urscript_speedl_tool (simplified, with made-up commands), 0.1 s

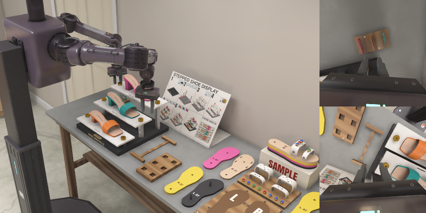R -55 888 1603, 0 100 0, -96 0 27, 36. L -252 970 2069, 0 100 -1, 91 0 41, 22. Base. Camera 1106, 0 48 88, 100 -1 0

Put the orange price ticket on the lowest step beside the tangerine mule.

right: speedl(in_tool([0.000, 0.000, 0.000, 0.00, 0.00, 0.00]), a=5)
right: rq_move(173)
left: speedl(in_tool([0.051, 0.007, 0.150, 0.02, 0.00, -0.72]), a=5)
left: rq_move(203)
set_base([0.000, 0.000, 0.00])
